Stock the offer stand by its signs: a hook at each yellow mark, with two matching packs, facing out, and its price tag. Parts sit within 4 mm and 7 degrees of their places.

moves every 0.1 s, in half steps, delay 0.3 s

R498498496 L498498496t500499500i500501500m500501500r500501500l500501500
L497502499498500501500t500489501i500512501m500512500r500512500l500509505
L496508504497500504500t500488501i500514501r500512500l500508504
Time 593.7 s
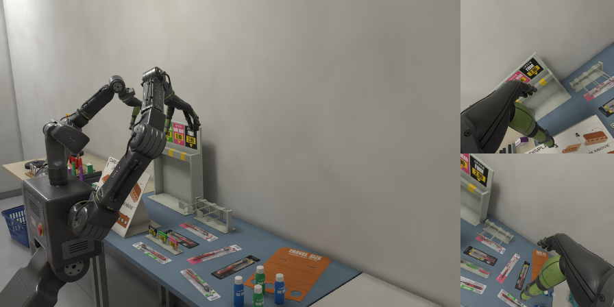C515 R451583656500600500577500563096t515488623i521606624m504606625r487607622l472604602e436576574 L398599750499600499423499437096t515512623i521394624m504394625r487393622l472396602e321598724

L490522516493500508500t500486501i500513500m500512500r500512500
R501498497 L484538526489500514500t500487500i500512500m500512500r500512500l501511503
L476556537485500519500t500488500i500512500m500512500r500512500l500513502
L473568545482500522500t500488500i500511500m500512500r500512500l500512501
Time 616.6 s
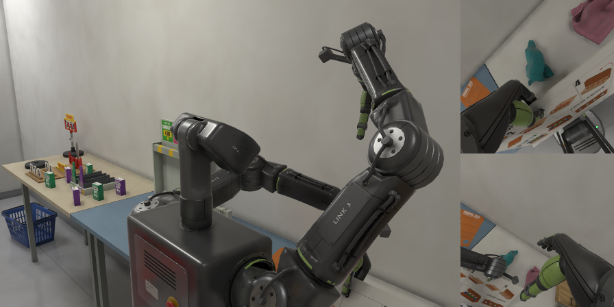C515 R581553500500600500577500563096t515488623i521606624m504606625r487607622l472604602e566545418 L573659502460585466432447449000t514461625i519448626m504448623r488449621l473450609e511592550

Lt500504499i499493500m500494500r500494500l499495500
Lt501512499i500486499m500487501r500490500l499484500
Li501488500r500491500
Lt501507500i502492500m500492501r500490501l500489500
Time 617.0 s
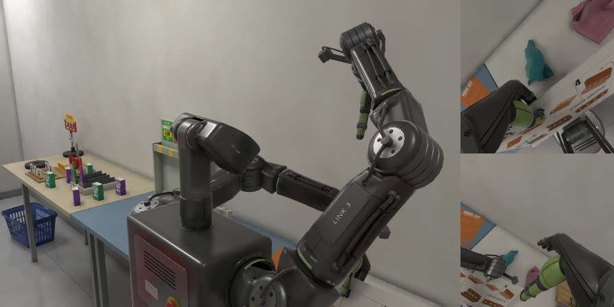C515 R581553499500600500577500563096t515488623i521606624m504606625r487607622l472604602e566545418 L572659502460585466432447449004t514464625i519446626m504446623r488447621l473447609e511593550

Lt500501500m500497501r500493501l500495500
Lt500499500
hold
Lr500499500
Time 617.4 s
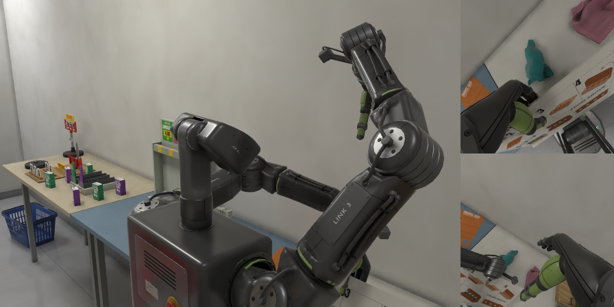C515 R581553500500600500577500563096t515488623i521606624m504606625r487607622l472604602e566545418 L572660502460585466432447449027t515475624i520433625m504434624r488435621l472432609e511593550

L496496502
L498494501
L498490501
L502484504
L506478508
L508470512
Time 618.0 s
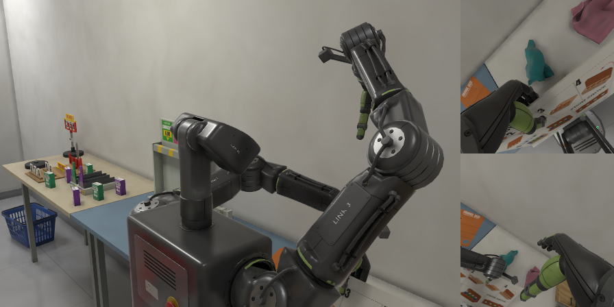C515 R581553500500600500577500563096t515488623i521606624m504606625r487607622l472604602e566545418 L572659503460585466432447449026t515474624i521433625m504433625r488432622l472431609e511593550

L511462512
L513458513
L513458513
L513460516
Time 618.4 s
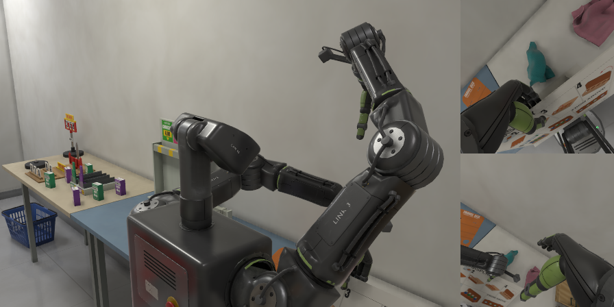C515 R581553500500600500577500563096t515488623i521606624m504606625r487607622l472604602e566545418 L574655504460585466432447449026t515474624i521433625m504433625r488432622l472431609e511591550

L513460516
L513458516502498499500
L513460521502494499500
L506474539505482497500e492484502
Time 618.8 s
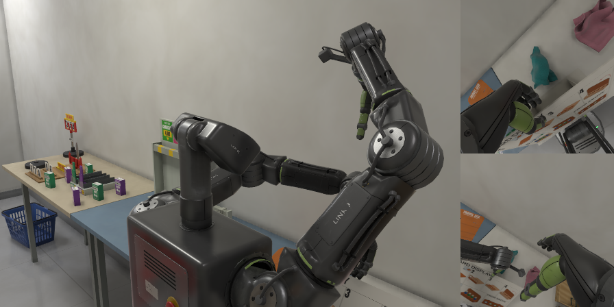C515 R581553500500600500577500563096t515488623i521606624m504606625r487607622l472604602e566545418 L578646507460585465432447449026t515474624i521433625m504433625r488432622l472431609e511588548

L498490562509468495500e483484515
L488506582513458498500e474488524
L479518591512452501500
L471526598513450500500
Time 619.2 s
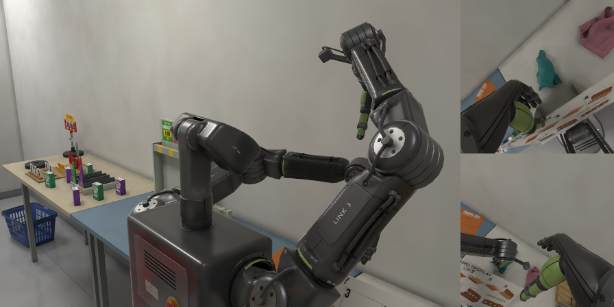C515 R581553499500600500577500563096t515488623i521606624m504606625r487607622l472604602e566545418 L581639513463586465435449444026t515474624i521433625m504433625r488432622l472431609e511585547

L467530599513450500500
L466532596514450502500
L463532595514452502500e472502525
L461532596515452499500
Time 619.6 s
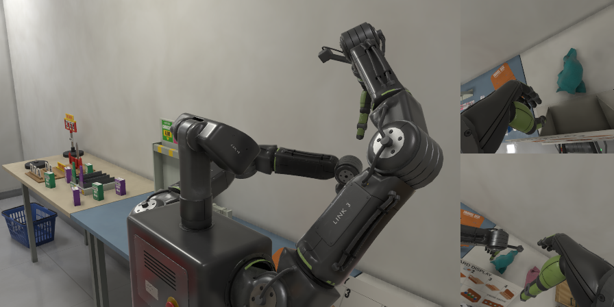C515 R581553500500600500577500563096t515488623i521606624m504606625r487607622l472604602e566545419 L578643532476590463458456421026t515474624i521433625m504433625r488432622l472431609e504584554

L459528592516452496500
L455530592516452496500
L455528592518452495500
L452528591518454495500e474506520
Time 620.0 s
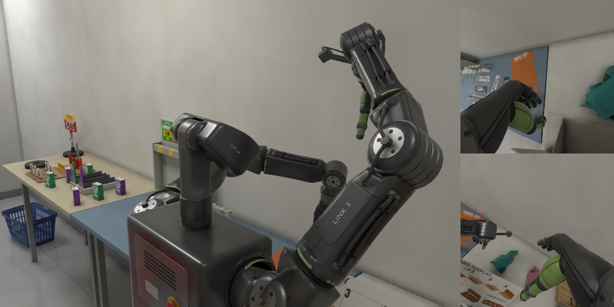C515 R581553500500600500577500563096t515488623i521606624m504606625r487607622l472604602e566545418 L571650553489593466491465407026t515474624i521433625m504433625r488432622l472431609e498585560

L451528585518456495500
L456522576517460494500
L462518562515466495500
L471512544510476497500
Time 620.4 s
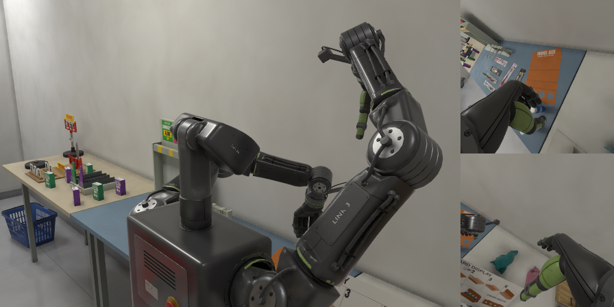C515 R581553500500600500577500563096t515488623i521606624m504606625r487607622l472604602e566545418 L562658574503597477524477406026t515474624i521433625m504433625r488432622l472431609e491587566

L481506525506486499500
L491502509
L496498502502498499500
L499498498
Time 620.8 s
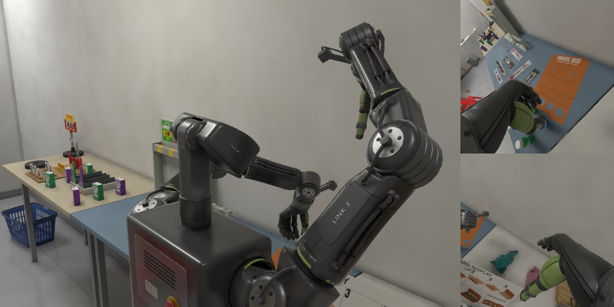C515 R581553500500600500577500563096t515488623i521606624m504606625r487607622l472604602e566545418 L554662589511599489547485413026t515474624i521433625m504433625r488432622l472431609e486589569

hold
hold
hold
L500496496
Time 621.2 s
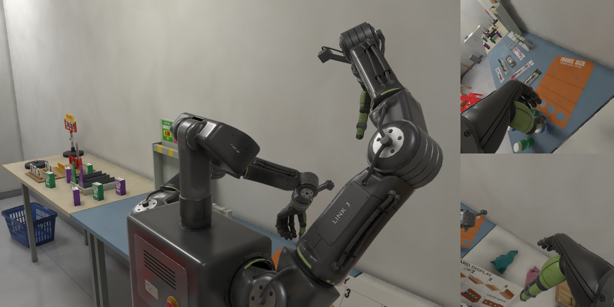C515 R581553500500600500577500563096t515488623i521606624m504606625r487607622l472604602e566545418 L553663591512599491549486414026t515474624i521433625m504433625r488432622l472431609e485590570

hold
hold
L499498498
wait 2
B500501500
B500505499
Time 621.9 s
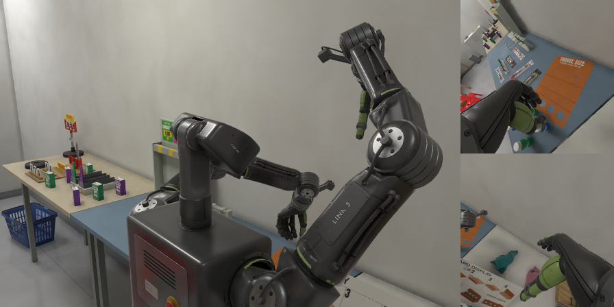C515 R581553500500600500577500563096t515488623i521606624m504606625r487607622l472604602e566545418 L553663590512599491549486414026t515474624i521433625m504433625r488432622l472431609e486589570

B500510498
B499515497
B499520497
B499525496
B498531495
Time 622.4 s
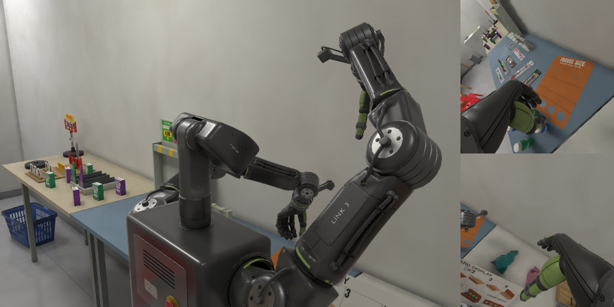C515 R581553500500600500578500563096t515488623i521606624m504606625r487607622l472604602e565545420 L553662591511599491549487414026t515474624i521433625m504433625r488432622l472431609e485590571

B498535494
B498539494
B498543493
B498546492
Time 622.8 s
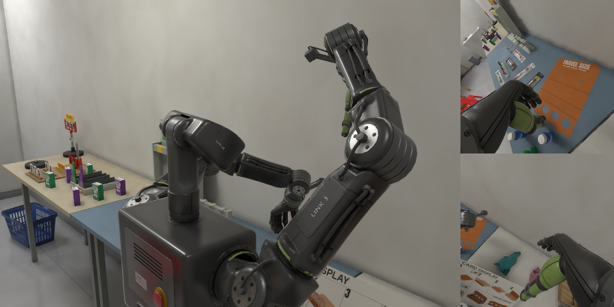C515 R574553507500600500578500562096t515488623i521606624m504606625r487607622l472604602e557545427 L547663598511599491548486413026t515474624i521433625m504433625r488432622l472431609e479590579

B498549491
B498553491
B498557491
B497559490
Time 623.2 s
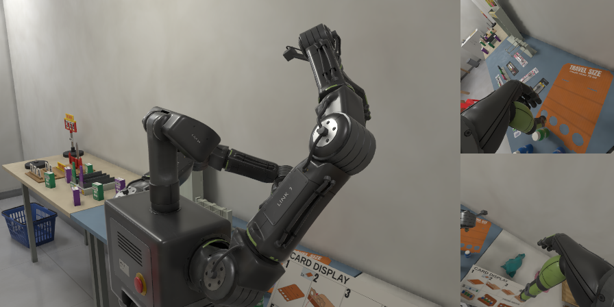C515 R562553519500600500580500560096t515488623i521606624m504606625r487607622l472604602e544545439 L538662611511599491546486412026t515474624i521433625m504433625r488432622l472431609e470590593

B497560490
B497562490
B497564489
B497565489
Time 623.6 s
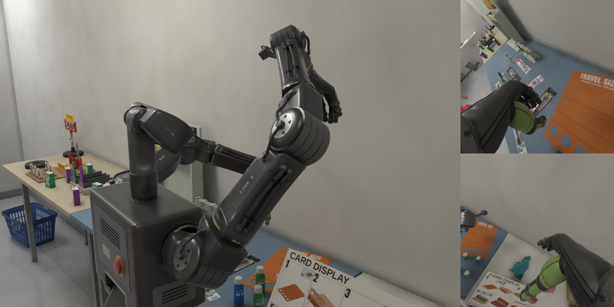C515 R548553535500600500581500558096t515488623i521606624m504606625r487607622l472604602e527545455 L526663627511599490544486411026t515474624i521433625m504433625r488432622l472431609e458590612

L499498498 B498566489
B498566489
B497565489
B497565489
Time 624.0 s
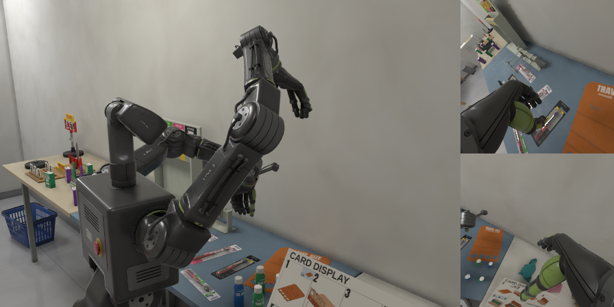C515 R532553554500600500583500555096t515488623i521606624m504606625r487607622l472604602e509545475 L513662647511599490541486410026t515474624i521433625m504433625r488432622l472431609e444590633

B497563489
B497563489
B497560490
B498557491
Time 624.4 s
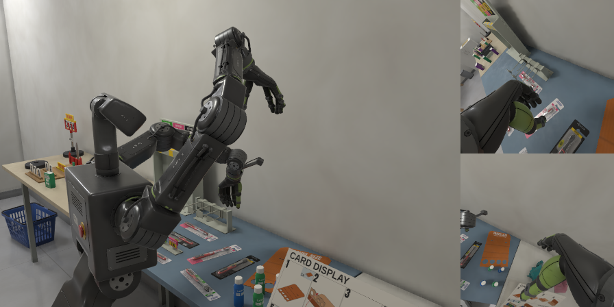C515 R519553572500600500585500553096t515488623i521606624m504606625r487607622l472604602e491545495 L502663665510599489538486409026t515474624i521433625m504433625r488432622l472431609e432590656

B498554491
B498552491
B498549491
B498545492
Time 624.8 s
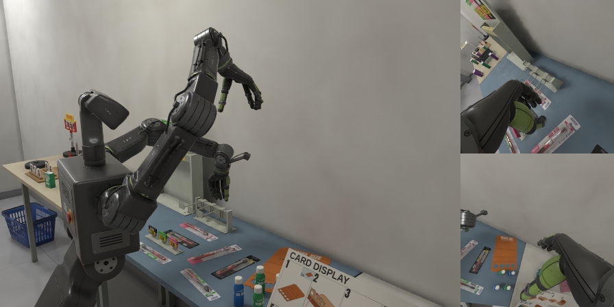C515 R503553593501600500587500550096t515488623i521606624m504606625r487607622l472604602e475545515 L490663687510599489535486407026t515474624i521433625m504433625r488432622l472431609e421590677

B498542493
B498537494
B498532495
B499528495
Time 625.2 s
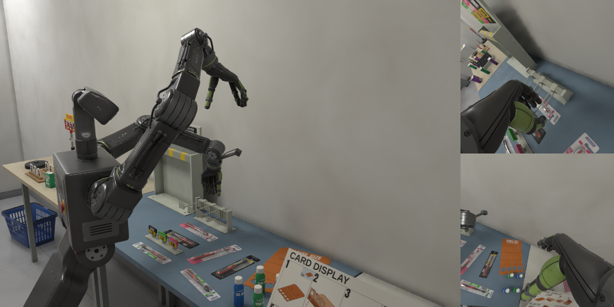C515 R492553609500600500588500547096t515488623i521606624m504606625r487607622l472604602e462545531 L482663702510599489532486406026t515474624i521433625m504433625r488432622l472431609e412590695

B499523496
B499518497
B499513498
B500508499
